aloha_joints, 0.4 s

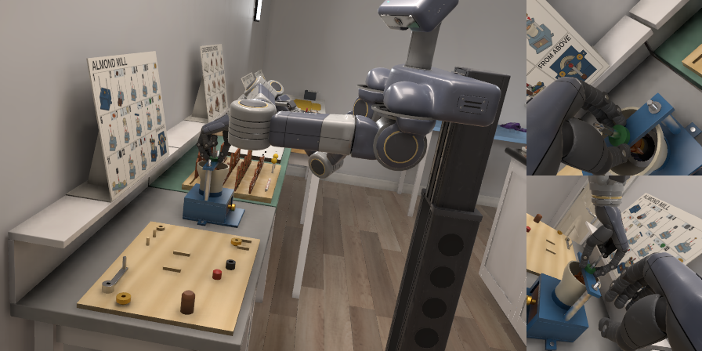R joints 58 48 -27 84 98 -103 -58, 471 -283 216, 22 48 -85, 31 79 53, 20, tips 15 30 124, 21 64 125, 4 64 125, -12 65 122, -28 67 109. L joints -1 89 -85 82 52 -81 74, 515 -120 178, 2 -4 -100, -98 18 -3, 20, tips 14 -28 125, 24 -62 126, 6 -63 125, -10 -43 56, -22 -42 51. Torso joints 590. Base. Camera 272 1210 549, 7 -95 -29, -99 -11 13
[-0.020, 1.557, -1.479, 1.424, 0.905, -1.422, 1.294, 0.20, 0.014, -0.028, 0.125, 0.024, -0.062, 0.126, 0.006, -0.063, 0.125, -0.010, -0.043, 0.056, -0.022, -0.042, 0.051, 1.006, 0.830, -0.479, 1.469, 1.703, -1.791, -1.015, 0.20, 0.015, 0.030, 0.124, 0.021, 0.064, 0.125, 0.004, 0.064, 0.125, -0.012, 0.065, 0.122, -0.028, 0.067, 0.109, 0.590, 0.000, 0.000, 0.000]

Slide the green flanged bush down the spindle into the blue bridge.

[-0.020, 1.554, -1.481, 1.423, 0.905, -1.420, 1.294, 0.33, 0.015, -0.022, 0.125, 0.024, -0.071, 0.125, 0.006, -0.071, 0.125, -0.010, -0.043, 0.057, -0.021, -0.041, 0.053, 1.006, 0.831, -0.479, 1.468, 1.703, -1.791, -1.015, 0.21, 0.015, 0.029, 0.124, 0.021, 0.064, 0.125, 0.004, 0.065, 0.125, -0.012, 0.065, 0.122, -0.028, 0.067, 0.109, 0.590, 0.000, 0.000, 0.000]
